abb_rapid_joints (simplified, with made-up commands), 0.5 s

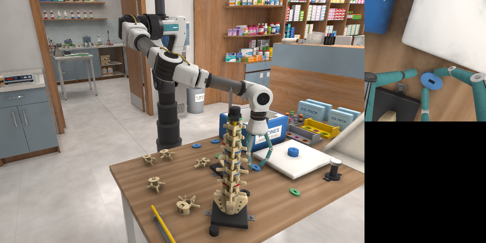R joints 70 6 -96 62 75 -74 73, 645 34 18, 0 0 -100, 97 -24 0, 37, tips 0 -24 199, 21 13 199, -22 12 200. Torso joints 407. Base. Camera 1234 -706 566, -78 51 -36, 56 83 -3
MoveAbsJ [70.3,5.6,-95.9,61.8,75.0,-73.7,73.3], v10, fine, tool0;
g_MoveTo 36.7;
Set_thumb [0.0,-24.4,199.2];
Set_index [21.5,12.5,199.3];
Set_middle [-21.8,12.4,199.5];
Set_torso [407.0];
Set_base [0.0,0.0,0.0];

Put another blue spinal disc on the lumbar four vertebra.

MoveAbsJ [69.5,4.9,-96.1,60.4,74.4,-72.8,73.3], v20, fine, tool0;
g_MoveTo 14.7;
Set_thumb [0.0,-17.3,197.8];
Set_index [13.0,8.2,197.1];
Set_middle [-13.2,7.9,197.2];
